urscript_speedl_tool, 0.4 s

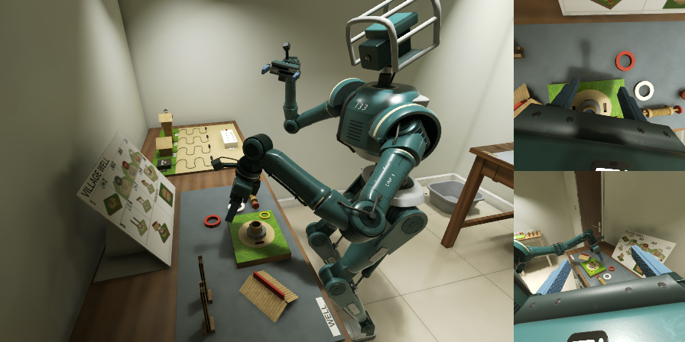R 80 161 1073, -33 7 -94, -93 -20 31, 110. L -81 456 617, -38 93 3, 6 0 100, 70. Base. Camera 1409, -1 48 88, 100 2 0

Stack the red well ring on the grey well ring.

speedl(in_tool([0.000, 0.000, 0.000, 0.00, 0.00, 0.00]), a=5) # right
rq_move(0) # right
speedl(in_tool([0.114, 0.116, 0.116, 0.07, -0.08, -0.16]), a=5) # left
rq_move(93) # left
set_base([0.000, 0.000, 0.000])
